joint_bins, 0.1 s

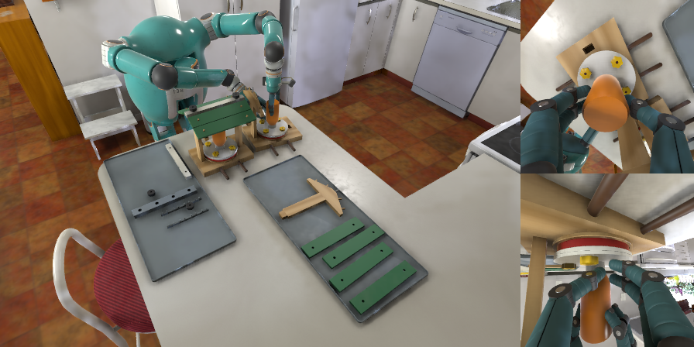R joints 105 17 -94 96 29 -73 14, 537 154 73, 82 25 -52, -29 96 0, 4, tips 0 -11 145, 12 10 147, -12 10 146. L joints 110 44 -87 63 -73 89 -9, 586 144 139, 0 0 -100, 64 -77 0, 44, tips 0 30 144, 12 -30 146, -12 -31 146. Torso joints 472. Base. Camera 1431 -642 874, -55 47 -69, 65 76 0

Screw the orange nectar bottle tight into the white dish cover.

128 128 128 128 128 128 128 8 128 128 128 128 128 128 128 128 128 128 128 127 128 128 128 135 58 128 128 128 128 128 128 128 128 128 128 128 128 128
